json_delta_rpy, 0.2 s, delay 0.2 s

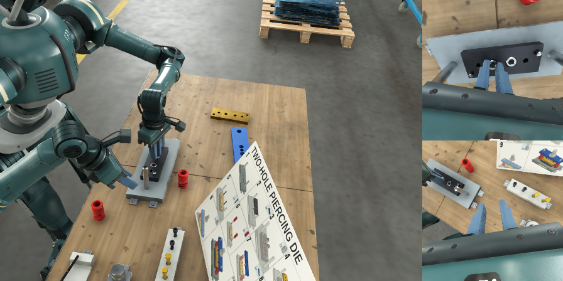R 484 -231 215, 31 44 -84, 82 -58 0, 26. L 415 26 57, 0 0 -100, -11 -99 0, 12. Base. Camera 876 -784 925, -24 71 -66, 93 37 6

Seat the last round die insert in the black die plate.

{"left": {"position": {"x": 0.0, "y": 0.0, "z": -4.4}}}
